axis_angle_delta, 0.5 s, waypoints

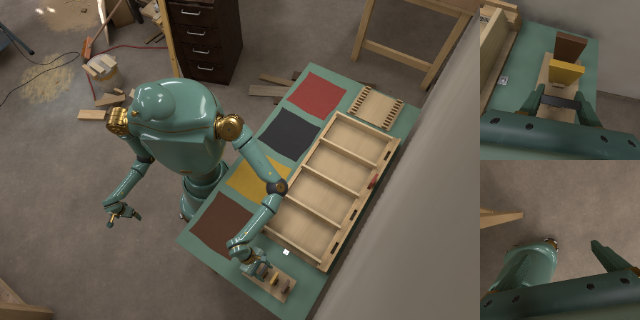R 342 -329 722, 0 0 -100, 0 -100 0, 110. L 567 418 882, 29 54 -79, 88 -47 1, 55. Base. Camera 793 481 2396, -44 -14 -89, -12 99 -9

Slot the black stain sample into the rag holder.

right position: 0.0 0.0 0.0
left position: -0.1 0.0 2.0; rotation: 0.94 0.29 -0.16 0.4; gripper: 4.5
base: 0.0 0.0 0.0
